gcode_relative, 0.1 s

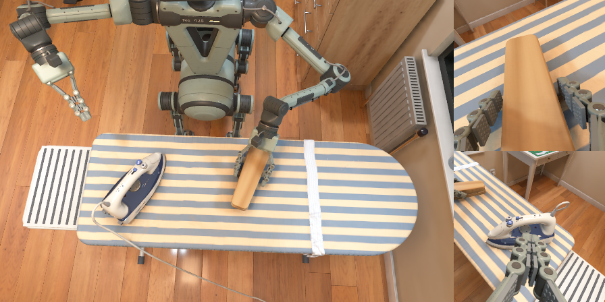R 563 -280 1121, 67 47 -57, 57 -82 0, 0. L 655 187 890, 74 -25 -63, -32 -95 0, 81. Camera 946 107 1945, -34 0 -94, -4 100 1

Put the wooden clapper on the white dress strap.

T1 G91 G1 X0.0 Y-0.1 Z0.0 A0.0 B0.0 C0.0 S0.5
T2 G91 G1 X3.6 Y-1.2 Z-0.2
